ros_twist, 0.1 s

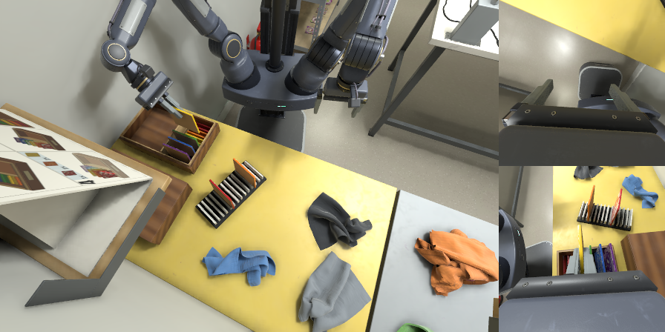R 461 -263 199, 21 65 -73, 95 -30 1, 7. L 370 231 172, 0 0 -100, 0 -100 0, 110. Base. Camera 884 56 801, -41 -10 -91, -16 99 -4

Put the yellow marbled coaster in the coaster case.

right_twist: {linear: {x: -0.011, y: -0.004, z: -0.120}, angular: {x: 0.03, y: 0.03, z: 0.03}}
right_gripper: {position: 0.004}
left_twist: {linear: {x: 0.000, y: 0.000, z: 0.000}, angular: {x: 0.00, y: 0.00, z: 0.00}}
left_gripper: {position: 0.110}
cmd_vel: {linear: {x: 0.000, y: 0.000}, angular: {z: 0.00}}
